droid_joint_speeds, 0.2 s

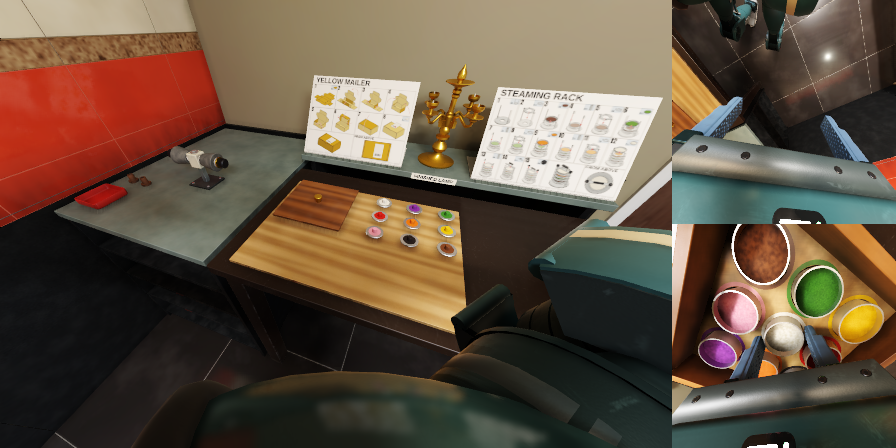R joints 99 137 -101 83 -95 84 -142, 1 -704 47, 0 0 -100, 100 -2 0, 57. L joints 4 136 40 113 150 -100 45, 263 235 419, 0 0 -100, 0 100 0, 110. Torso joints 331. Base. Head -30 42. Camera 102 -42 486, 64 -37 -67, -50 -87 0

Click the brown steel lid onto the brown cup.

[-0.11, 0.01, 0.24, 0.05, 0.06, 0.18, 0.01, 0.40, 0.00, 0.00, 0.00, 0.01, 0.00, 0.01, 0.00, 0.00, 0.002, 0.000, 0.000, 0.00, 0.00, 0.00]
